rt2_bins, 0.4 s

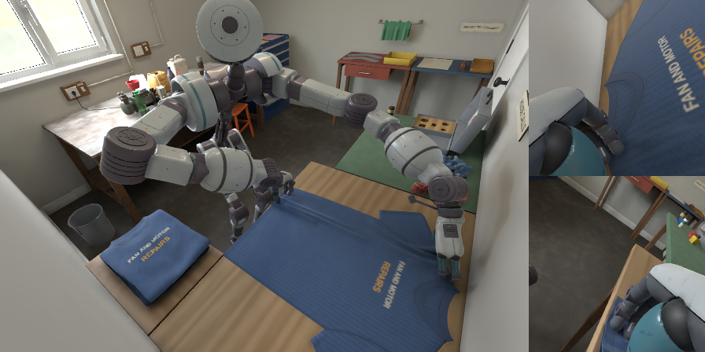R 457 -40 22, 0 1 -100, -28 96 1, 45, tips 21 25 153, 30 91 155, 6 90 155. L 1053 130 23, 23 10 -97, -56 83 -4, 45, tips 21 -25 153, 30 -91 155, 6 -89 155. Base. Camera 1077 -550 797, -64 44 -63, 61 78 -8

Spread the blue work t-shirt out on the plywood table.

0 128 128 128 128 128 128 232 129 147 123 128 117 126 128 123 126 128 128 128 128 128 128 241 130 108 123 128 140 125 128 136 126 128 128 128
